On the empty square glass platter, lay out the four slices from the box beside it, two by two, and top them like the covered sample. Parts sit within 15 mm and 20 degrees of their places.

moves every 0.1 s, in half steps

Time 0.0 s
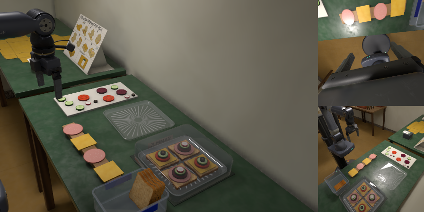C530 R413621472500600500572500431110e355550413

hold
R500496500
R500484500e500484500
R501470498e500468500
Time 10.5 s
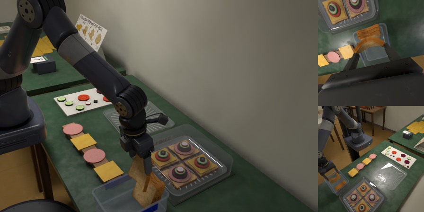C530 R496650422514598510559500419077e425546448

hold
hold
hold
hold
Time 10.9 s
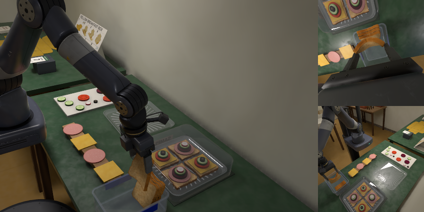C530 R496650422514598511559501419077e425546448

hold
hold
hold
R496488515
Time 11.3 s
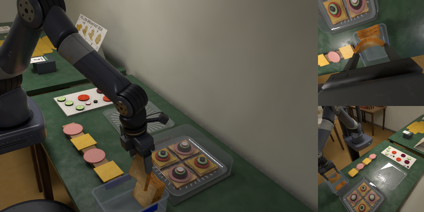C530 R496650422514598511559501419077e425546448

R495478534
R492478564497500500500
R489488589496502502500
R487494608498502503500
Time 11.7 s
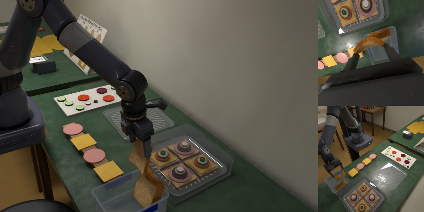C530 R494647437513599509558500419077e422541456

R487496608499502504500
R487498608498502503500
R489500606498500503500
R487504608499500504500
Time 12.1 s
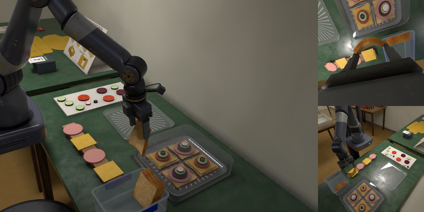C530 R492647460510599507558500418077e420537467

R489506606499502504500
R487510605498502503500
R489510606
R487512605499500502500
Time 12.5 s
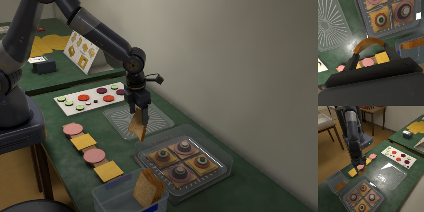C530 R490649484508600505557499418077e420536477

R487514605499500504500
R488516603499502504500
R490518604
R488524603499500502500
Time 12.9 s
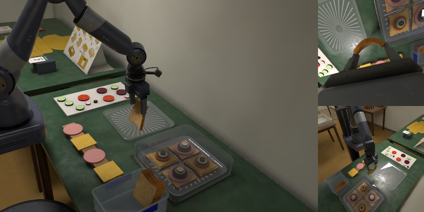C530 R487653507506600504556500417077e422538488

R488528600498500503500
R489534602499502504500
R489534599500502503500
R488536600499500502500
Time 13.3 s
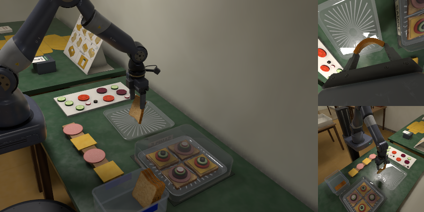C530 R485661529503600502555500417077e426544500

R488534600498500503500
R488534600
R489534599500502503500
R489532592500502503500
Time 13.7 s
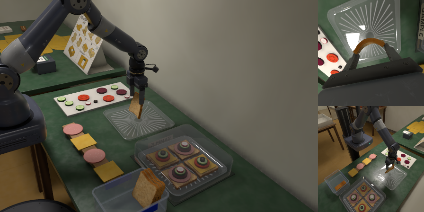C530 R483668550501600500554500416077e429552514

R490528580
R493518557499500502500
R496510532
R499504514
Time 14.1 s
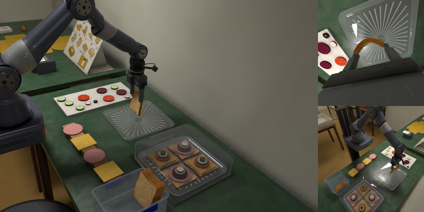C530 R482672562500600499554500416077e431559522

hold
hold
hold
hold
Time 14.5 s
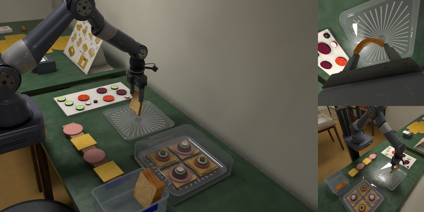C530 R482672562500600500554500416077e431560522

hold
R499496494
hold
hold
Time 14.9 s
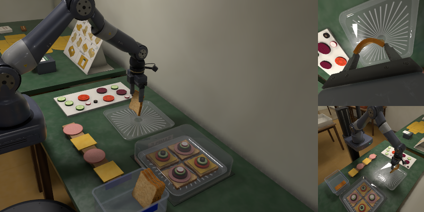C530 R482672561500600500554500416077e431559522

hold
hold
hold
hold
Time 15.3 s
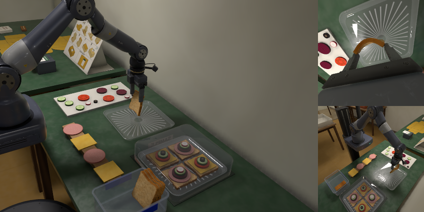C530 R482672561500600500554500416077e431559522

hold
R501512508
R506526519500498500500
R513538522
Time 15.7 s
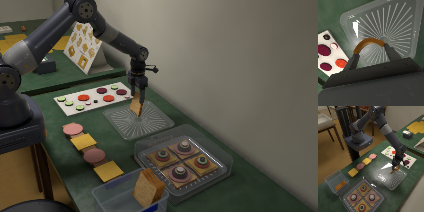C530 R483676564500600499555500416077e432562524

R525542521
R531540518
R533536519
R533534519
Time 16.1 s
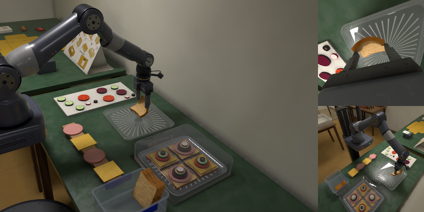C530 R490685569500600499555500416077e437573527

R528534519501500498528
R524534515
R517532510
R509518504
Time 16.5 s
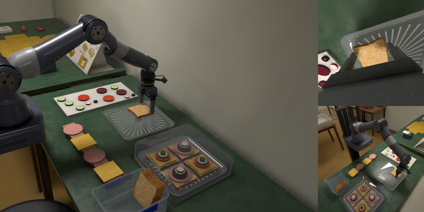C530 R494692572500600500555500416094e440583530

hold
hold
hold
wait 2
R498482489
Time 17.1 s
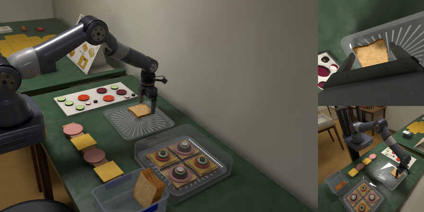C530 R495692572500600500555500416105e440584530

R499464474
R501456441501500498500
R502460410
R504466394502498497500
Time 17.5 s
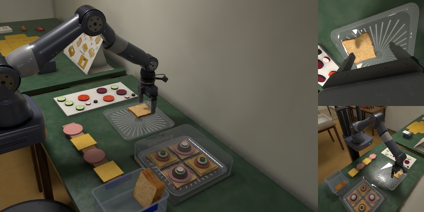C530 R495684558501600501555500417105e440573523

R504472391502498497500
R503474388502498497500
R503474388
R503474388502500497500
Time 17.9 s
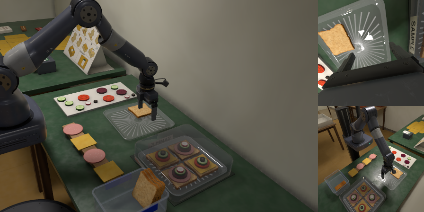C530 R496678534504600503556500417105e440561509

R503474388502500497500
R502476390502498497500
R504480391
R502482390500500497500
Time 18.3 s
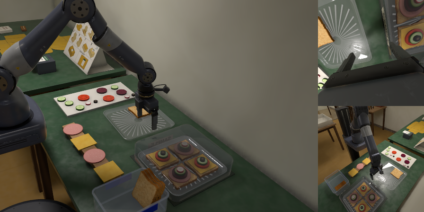C530 R497674510506600505557501418105e438554495

R502484390501498496500
R503482388
R504484391501500498500
R503484388502500497500
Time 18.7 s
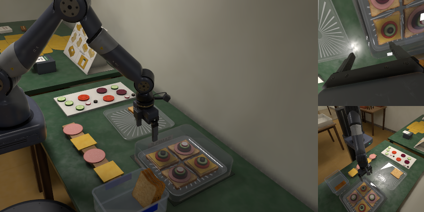C530 R498670486508599506558500418105e437550481

R502486387502498497500
R503488388502498497500
R505488389
R503490388501500496500
